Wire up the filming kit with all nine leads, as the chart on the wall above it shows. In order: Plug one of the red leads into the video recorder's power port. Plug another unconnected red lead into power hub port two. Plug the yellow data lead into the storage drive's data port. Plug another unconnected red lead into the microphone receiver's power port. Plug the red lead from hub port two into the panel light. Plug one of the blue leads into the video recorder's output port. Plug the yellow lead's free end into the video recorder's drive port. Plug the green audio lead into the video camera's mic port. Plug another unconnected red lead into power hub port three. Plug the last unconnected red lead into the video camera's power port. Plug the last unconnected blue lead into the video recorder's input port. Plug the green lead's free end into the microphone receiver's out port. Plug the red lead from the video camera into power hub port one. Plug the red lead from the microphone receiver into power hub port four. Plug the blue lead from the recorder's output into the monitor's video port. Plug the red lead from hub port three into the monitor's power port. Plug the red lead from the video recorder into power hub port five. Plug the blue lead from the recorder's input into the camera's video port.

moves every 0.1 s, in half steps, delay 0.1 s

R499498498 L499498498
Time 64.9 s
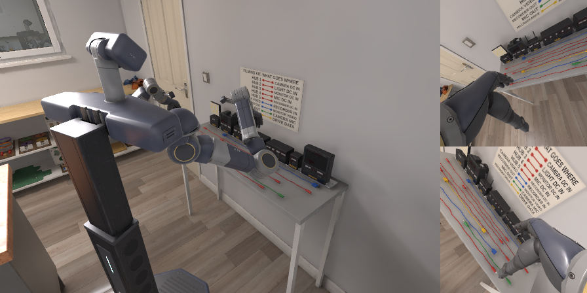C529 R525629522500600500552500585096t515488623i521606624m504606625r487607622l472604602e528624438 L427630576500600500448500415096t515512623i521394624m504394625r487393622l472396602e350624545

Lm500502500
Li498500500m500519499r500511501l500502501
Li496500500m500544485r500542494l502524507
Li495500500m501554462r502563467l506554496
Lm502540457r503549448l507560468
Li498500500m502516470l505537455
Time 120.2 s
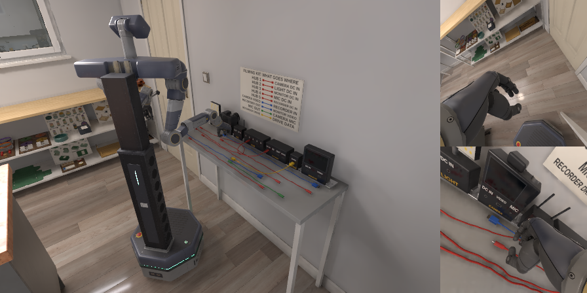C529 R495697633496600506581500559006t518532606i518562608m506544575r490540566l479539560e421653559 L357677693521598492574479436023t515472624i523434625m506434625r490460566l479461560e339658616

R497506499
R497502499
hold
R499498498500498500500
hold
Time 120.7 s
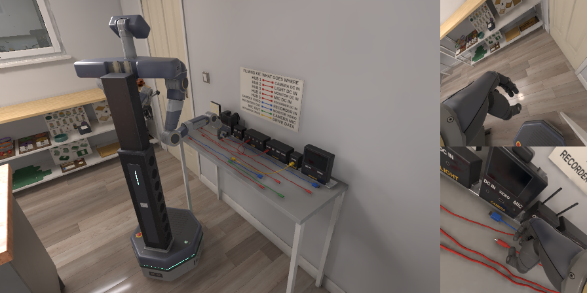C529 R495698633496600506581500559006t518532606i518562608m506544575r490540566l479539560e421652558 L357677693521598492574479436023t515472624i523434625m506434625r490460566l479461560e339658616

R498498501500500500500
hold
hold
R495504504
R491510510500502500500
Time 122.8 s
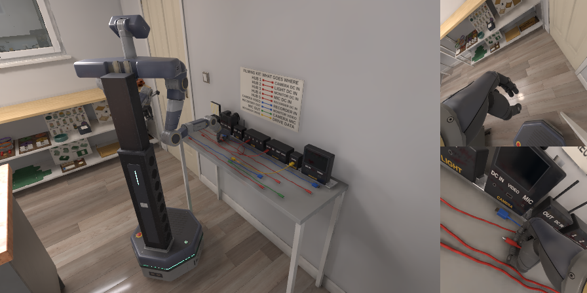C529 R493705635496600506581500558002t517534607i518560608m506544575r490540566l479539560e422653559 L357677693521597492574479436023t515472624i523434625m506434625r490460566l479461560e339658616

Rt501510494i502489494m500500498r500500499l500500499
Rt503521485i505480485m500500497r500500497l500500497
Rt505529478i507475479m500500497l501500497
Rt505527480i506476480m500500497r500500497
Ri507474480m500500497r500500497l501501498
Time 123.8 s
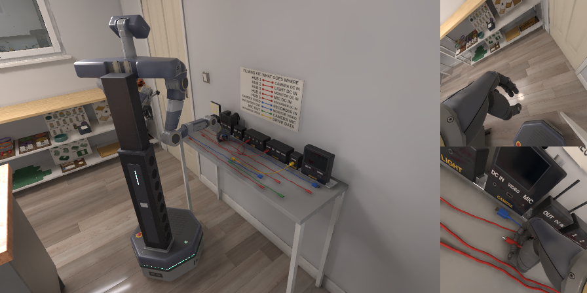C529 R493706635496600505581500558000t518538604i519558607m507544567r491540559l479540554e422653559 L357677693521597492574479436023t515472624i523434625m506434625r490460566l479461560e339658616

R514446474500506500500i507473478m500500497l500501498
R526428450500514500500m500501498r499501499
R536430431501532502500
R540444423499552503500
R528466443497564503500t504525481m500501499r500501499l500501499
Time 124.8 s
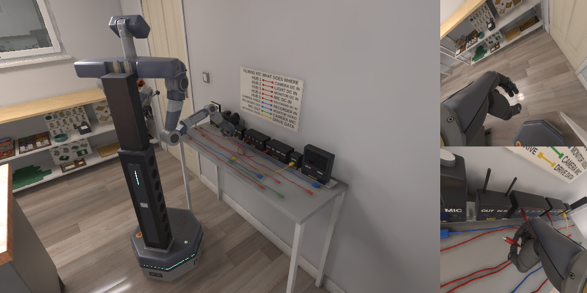C529 R502687617497600508599504483000t518539604i519558607m507545562r490542556l478542551e420655566 L357677693521598492574479436023t515472624i523434625m506434625r490460566l479461560e339658616

R498500501501572504500
R498500501501570504500
R498498501501562502500
R498498501501550502500
R497500499501532502500
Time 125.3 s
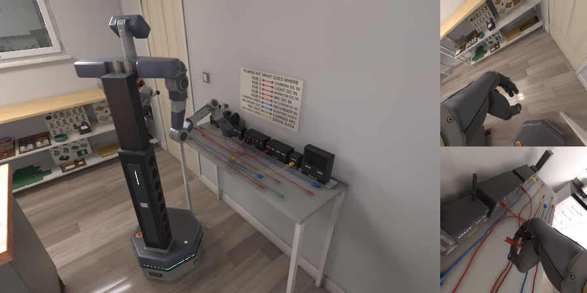C529 R502687617501599510567507426000t517539604i519558607m507545562r490542556l478542551e430659580 L357677693521598492574479436023t515472624i523434625m506434625r490460566l479461560e339658616

R497500499501514502500
hold
hold
R503504503500502500500
R512512508500504500500
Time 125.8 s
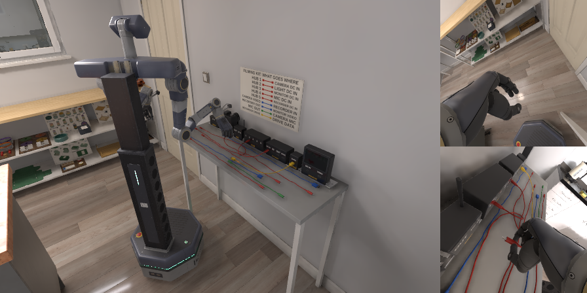C529 R502687618501599511555508417000t517539604i519558607m507545562r490542556l478542551e432659583 L357677692521598492574479436023t515472624i523434625m506434625r490460566l479461560e339658616

R522524518500506500500
R529530526499510503500
R534526528499508503500
R536516527500506500500
R532508522
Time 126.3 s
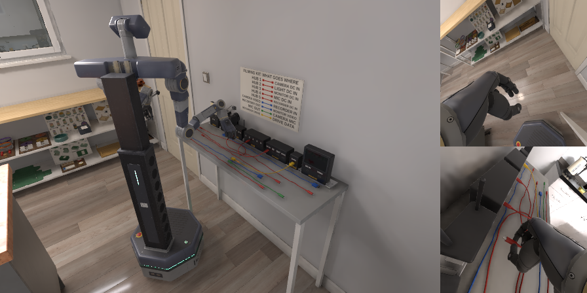C529 R508694623500600510550508414000t517539604i519558607m507545562r490542556l478542551e437659591 L357677693521598492574479436023t515472624i523434625m506434625r490460566l479461560e339658616

R526502518
R518498513t505525482i507473476r500501500
R512498508
R512498508501502497500
R514498510502504495500
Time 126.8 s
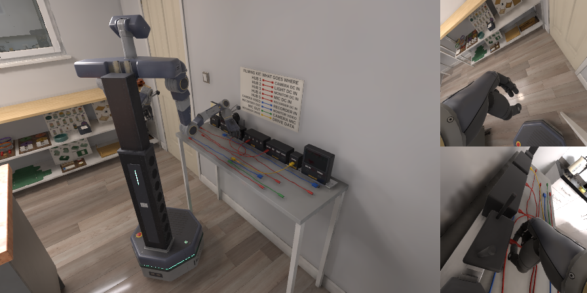C529 R515695628501600509548508413000t517539604i519558607m507545562r490543556l478542551e442658598 L357677692521598492574479436023t515472624i523434625m506434625r490460566l479461560e339658616

R515498511502506495500
R518498513502506495500
R521498516503504497500
R521498516
R516498513t507525480i507473478
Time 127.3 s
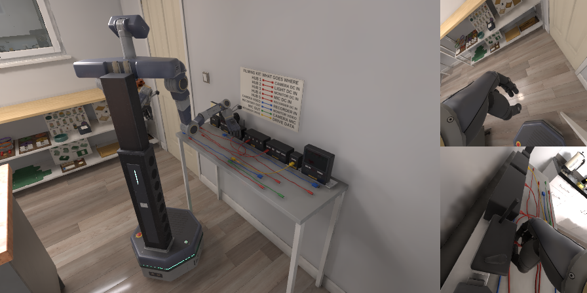C529 R517695629504599510544508410000t515539604i518558607m507545562r490543556l478542551e444657600 L357677692521597492573479436023t515472624i523434625m506434625r490460566l479461560e339658616

R514496514
R514498514
hold
hold
R507498506
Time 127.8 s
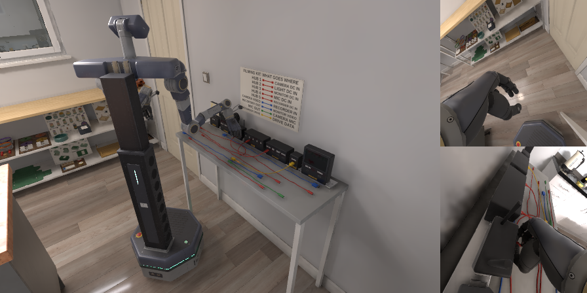C529 R518695630504599511543508410000t512540604i518558607m507545562r490543556l478542551e444657601 L357677692521597492574479436023t515472624i523434625m506434625r490460566l479461560e339658616

R500498500
R495498493
R492500490t507520487i505478485
Rt502507496i502491496
Rt499500500i500501500
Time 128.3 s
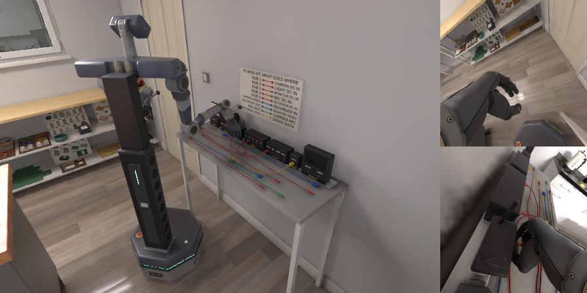C529 R517695629505599511544508411000t514539604i519558607m507545562r490543556l478542551e443658599 L357677693520598492574479436023t515472624i523434625m506434625r490460566l479461560e339658616

R493498494t499499500i499502500
Rt499498499i499503499
Rt499498499i499503499
Ri500502500
Rt500499500i500500501
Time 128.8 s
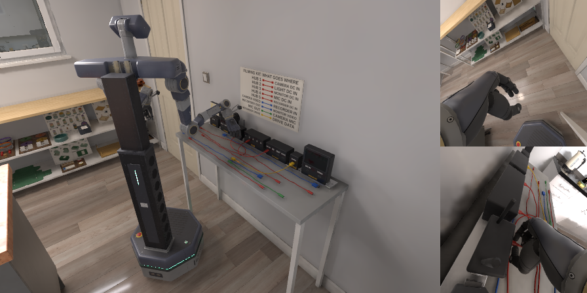C529 R516695628504599511544508411003t513535604i518562607m507545562r490543556l478542551e442658598 L357677692521598492574479436023t515472624i523434625m506434625r490460566l479461560e339659616

R499498498t501498501m500499503r500499502l500499502
R497492497t503497502m500499506r500497504l500499503
R493482494t504498502r500497505l501498506
R481472484t503498501i500501500m500500506r500499506l500499504
R467466476m500500505r500500504l500500503
R456472478500494500500m500499505r500501503l500500502
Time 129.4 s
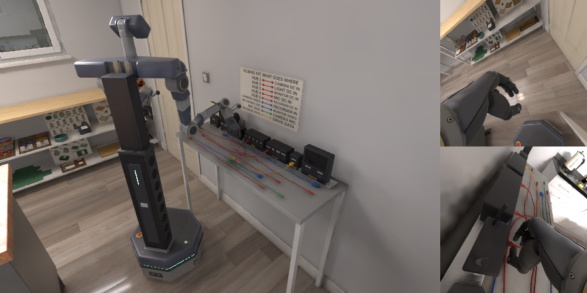C529 R515691627505599511544508411005t517533606i518562608m507544569r490540562l478540556e441658597 L357677693521598492574479436023t515472624i523434625m506434625r490460566l479461560e339658616

R448484492500486500500r500500502
R443492524497468499500r500500502
R436498558497448499500l501500501
R432500581497436499500
R427500589497430499500
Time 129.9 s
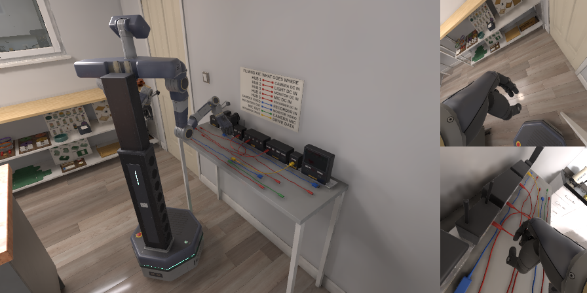C529 R500687630503599511564506424006t517532606i518562608m507543574r490540566l478540558e435659587 L357677692521598492574479436023t515472624i523434625m506434625r490460566l479461560e339658616

R426498592497428499500t501500501l500499501
R426498594499426498500
R426500594499426498500
R426500592499428498500
R426498594501428497500
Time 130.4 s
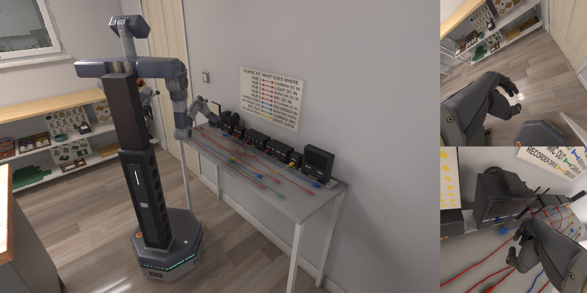C529 R480687656498600508598503482006t518532607i518562608m507543574r490540566l479539559e435659584 L357677693521598492574479436023t515472624i523434625m506434625r490460566l479461560e339658616

R426500594501428497500
R427504591501430497500
R432512587501434497500
R448532566502448499500
R465548543502464499500
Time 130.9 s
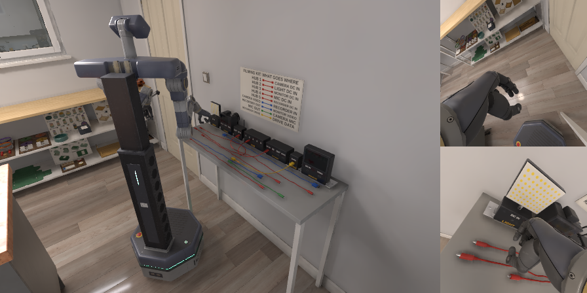C529 R460689681496600505588501547006t518532607i518562608m507543574r490540566l479539559e437659590 L357677693521598492574479436023t515472624i523434625m506434625r490460566l479461560e339658616

R484544521502482499500
R498530505503496501500
R501514497
hold
hold
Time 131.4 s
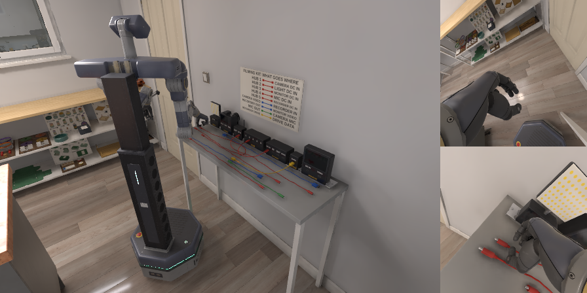C529 R455698688496600505579500561006t518532607i518562608m507543574r490540566l479539559e437659590 L357677693521598492574479436023t515472624i523434625m506434625r490460566l479461560e339658616

hold
R501500497
R498502501
R495504508
R492512512
R494522507
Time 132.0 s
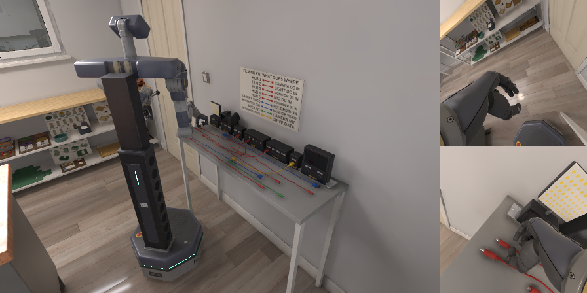C529 R454699689496600506579500561006t518532607i518562608m507543574r490540566l479539559e437659591 L357677693521598492574479436023t515472624i523434625m506434625r490460566l479461560e339658616

R496524501
R497524499
R499520498
R499512498
Rt500505500i501495500
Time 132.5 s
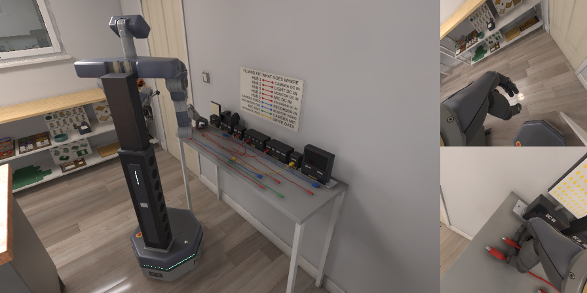C529 R453705690496600505579500561006t518532607i518562608m507543574r490540566l479539559e437659591 L357677693521597492574479436023t515472624i523434625m506434625r490460566l479461560e339658616

R499502498500502500500i500495500
Ri500495500
Rt500503498i500495498
Rt502515490i503484490m500500498r500500498l500501498
Rt504526481i506476481m500500497r500500497l501500497
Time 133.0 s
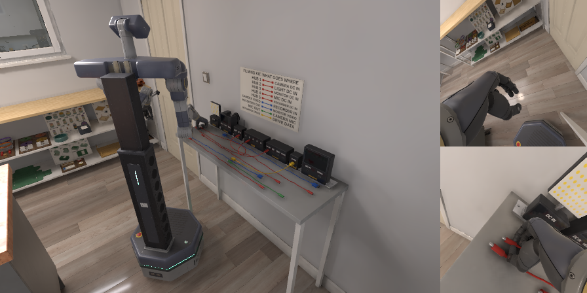C529 R453705690496600506580500560000t517535606i518558608m507543574r490540566l479539559e437659591 L357677693521597492574479436023t515472624i523434625m506434625r490460566l479461560e339658616

Rt505528478i507474478m500500497l501500497
Ri506474478m500500497r500500497l501501498
Rt505527480m500500497r500500497l501500498
Ri507473478m500500497r500500497l500500498
Rm500500497r500500497l500500498
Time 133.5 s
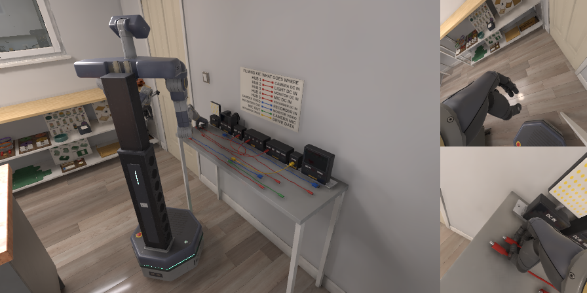C529 R453706690496600506580500560000t518539604i519558607m507543569r490540561l479540555e437659591 L357677693521597492574479436023t515472624i523434625m506434625r490460566l479461560e339658616

R501494497
R502482495i507472478m500500497r500501497l500501498
R506460483500502500500
R516434462500508500500
R522426449499522503500t505527479i507472477m500501498r499501499l500501499
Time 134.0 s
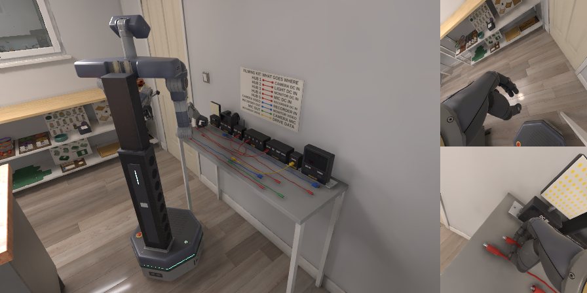C529 R455700687496600506581500559000t518539605i518558607m507543564r491541557l479541552e437659590 L357677693521597492574479436023t515472624i523434625m506434625r490460566l479461560e339659616

R520436450498542505500
R513456465496558508500
R505478485495568510500m500501500r500501499
R499492498495572510500
R498496501497574510500
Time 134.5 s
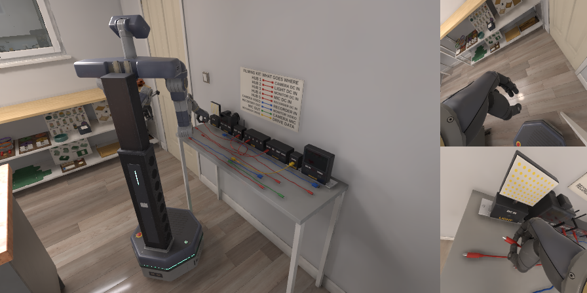C529 R458687678492599506599507515000t518539605i518558607m507545563r490542556l478542551e437659594 L357677693521598492574479436023t515472624i523434625m506434625r490460566l479461560e339658616

R497498499500574511500
R497498497502572510500
R497498499504568509500
R497498499504564509500
R500498500505562507500e474486540
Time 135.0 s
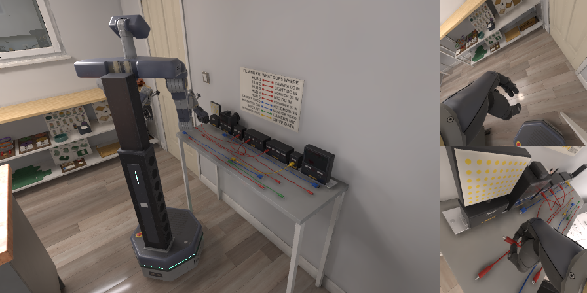C529 R457687679489598515585517450000t518539605i518558607m507545563r490542556l478542551e436655609 L357677693521598492574479436023t515472624i523434625m506434625r490460566l479461560e339658616

R500498500507558506500e448484537
R497500499505550507500e444482532
R497500497503534503500
R499500496501518502500e483494513
hold
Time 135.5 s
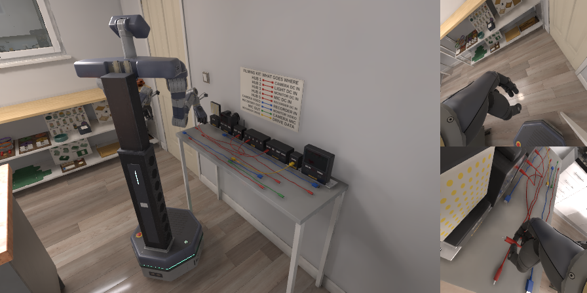C529 R457687679493597523555523420000t518539605i518558607m507545563r490542556l478542551e427652617 L357677693521597492574479436023t515472624i523434625m506434625r490460566l479461560e339658616

hold
hold
R500498500
R500500500
R506504504502502499500
R512512508502504499500
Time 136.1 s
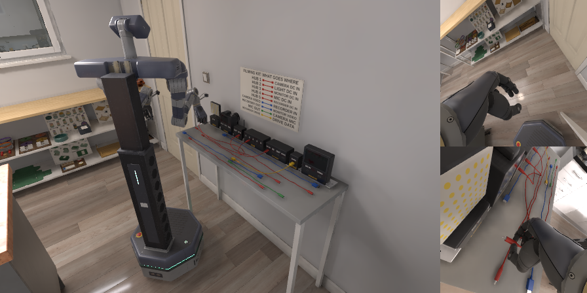C529 R457687679492597523554523419000t518539605i518558607m507545563r490542556l478542551e426651618 L357677693521597492574479436023t515472624i523434625m506434625r490460566l479461560e339659616

R522524518500506500500
R531530525500508500500
R536524527502508499500
R535514525
R530506523
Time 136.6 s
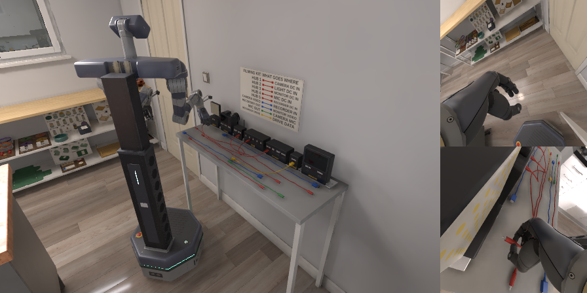C529 R464693685494597524549524416000t518539605i518558607m507545563r490542556l478542551e428649624 L357677693521597492574479436023t515472624i523434625m506434625r490460566l479461560e339659616

R525500516
R519498510
R514498508500502500500
R512498508501504497500
R514498510502506495500
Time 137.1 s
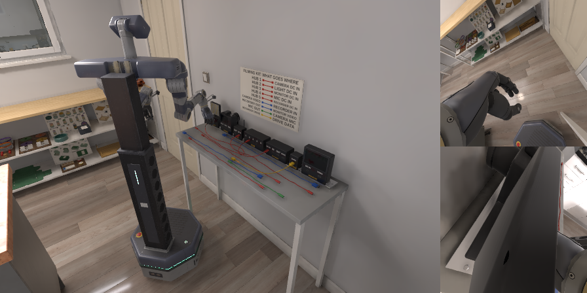C529 R470695690494597524548523416000t517539605i518558607m507545563r490542556l478542551e430645629 L357677692521597492574479436023t515472624i523434625m506434625r490460566l479461560e339659616

R518496513504508494500
R520496514505506496500
R522496513503504497500
R520498514
R518498513
